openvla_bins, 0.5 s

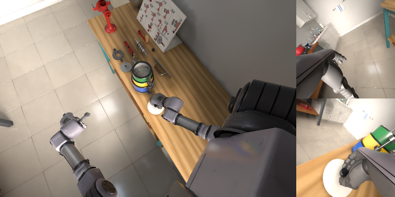R 52 46 978, 0 33 94, -78 -59 20, 27, tips 15 25 124, 22 66 126, 5 68 125, -11 40 66, -27 38 59. L -412 132 852, 0 33 94, 84 51 -18, 96, tips 15 12 123, 26 -105 124, 5 -106 125, -16 -106 122, -40 -102 103. Base. Camera 971, 0 -33 -94

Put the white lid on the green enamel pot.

128 128 128 128 128 128 56 128 127 128 128 127 127 128 122 128 128 128 128 128 128 128 128 128 128 128 128 128 255 128 128 128 128 128 128 128 128 128 128 128 128 128 128 128 128 128 128
